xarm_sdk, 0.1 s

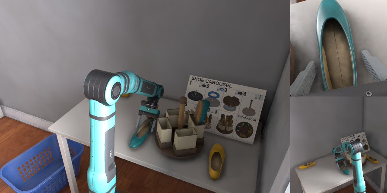R 462 -119 27, -64 15 -75, 24 97 0, 84. Camera -599 -334 925, 83 17 -53, 20 -98 0
arm.set_servo_cartesian([462.0, -118.9, 27.2, -180.0, -41.0, 166.3])
arm.set_gripper_position(652)

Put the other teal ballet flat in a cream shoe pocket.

arm.set_servo_cartesian([461.9, -118.9, 27.3, -180.0, -40.6, 166.3])
arm.set_gripper_position(343)
